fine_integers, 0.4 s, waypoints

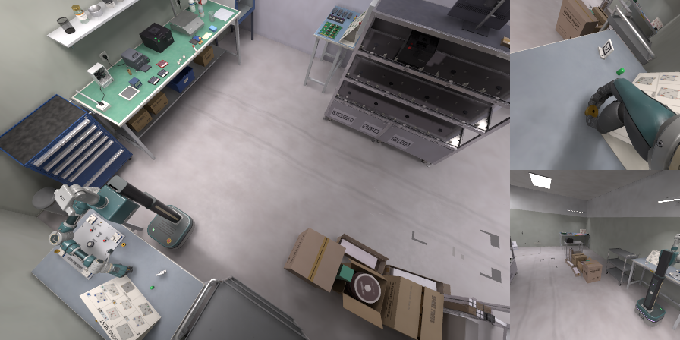R 356 230 880, 1 0 -100, -27 96 0, 19, tips 15 28 124, 24 60 125, 6 64 125, -10 41 60, -21 40 54. Base. Camera -134 1008 2585, -36 -21 -91, -52 85 1
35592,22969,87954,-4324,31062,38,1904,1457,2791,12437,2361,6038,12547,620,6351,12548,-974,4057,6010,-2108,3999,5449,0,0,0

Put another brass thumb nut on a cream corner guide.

35403,21910,94396,-5136,30945,54,421,1570,3788,12188,2283,5570,12429,610,5974,12415,-973,4165,5732,-2110,4058,5219,5,-4,-1
